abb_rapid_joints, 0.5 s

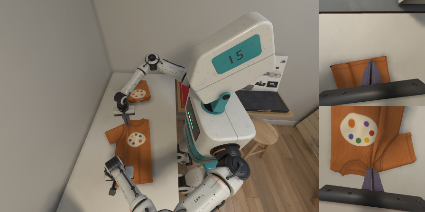R joints 102 37 -117 91 -80 70 -41, 502 -210 796, 0 0 -100, 100 0 0, 4. L joints 98 33 -112 90 97 -72 -35, 502 169 798, 1 0 -100, 100 0 1, 4. Torso joints 288. Base. Camera 344 383 1675, -7 -64 -77, -100 9 1
T_ROB_R: MoveAbsJ [101.6,36.9,-117.4,90.5,-80.2,70.0,-40.6], vmax, fine, tool0;
T_ROB_R: g_MoveTo 3.9;
T_ROB_L: MoveAbsJ [98.4,32.9,-112.1,90.2,97.0,-72.1,-35.0], vmax, fine, tool0;
T_ROB_L: g_MoveTo 3.6;
Set_torso [287.9];
Set_base [0.0,0.0,0.0];

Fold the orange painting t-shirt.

T_ROB_R: MoveAbsJ [105.1,39.4,-116.4,95.5,-79.4,72.9,-38.5], vmax, fine, tool0;
T_ROB_R: g_MoveTo 0.0;
T_ROB_L: MoveAbsJ [101.4,34.9,-110.5,94.4,98.7,-75.5,-33.3], vmax, fine, tool0;
T_ROB_L: g_MoveTo 0.4;
Set_base [-0.2,0.0,0.0];
